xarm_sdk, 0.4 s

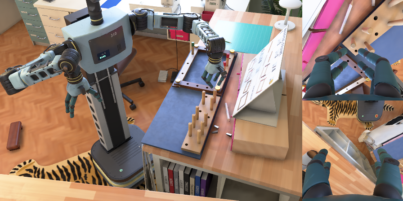R 401 -301 1218, 0 0 -100, 0 100 0, 112, tips 19 -66 131, 19 66 131, -19 66 131, -19 -66 131. L 549 310 1065, -1 1 -100, -26 -97 0, 24, tips 19 20 131, 19 -20 131, -19 -20 131, -19 21 131. Base. Camera 1310 -572 2049, -61 40 -69, 62 78 -9
right.set_servo_cartesian([401.3, -301.4, 1217.6, -179.9, -0.2, 180.0])
right.set_gripper_position(850)
right.move_thumb(18.6, -65.9, 131.1)
right.move_index(18.6, 65.8, 131.2)
right.move_middle(-18.6, 65.7, 131.2)
right.move_ring(-18.6, -65.7, 131.2)
left.set_servo_cartesian([548.9, 309.9, 1065.2, -179.8, 0.4, -14.8])
left.set_gripper_position(182)
left.move_thumb(18.5, 20.1, 130.9)
left.move_index(18.6, -20.1, 131.0)
left.move_middle(-18.6, -20.1, 130.8)
left.move_ring(-18.6, 20.6, 130.7)
base.move(0.0, 0.0, 0.0)

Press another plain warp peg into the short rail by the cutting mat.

right.set_servo_cartesian([400.7, -300.6, 1217.9, -179.9, -0.2, 180.0])
right.move_thumb(18.6, -65.8, 131.2)
right.move_index(18.6, 65.7, 131.2)
left.set_servo_cartesian([552.1, 305.4, 1062.0, -179.9, 0.0, -15.6])
left.set_gripper_position(180)
left.move_thumb(18.5, 20.0, 130.9)
left.move_index(18.6, -19.7, 131.1)
left.move_middle(-18.6, -20.4, 130.8)
left.move_ring(-18.6, 20.3, 130.8)
base.move(0.0, -0.1, 0.0)
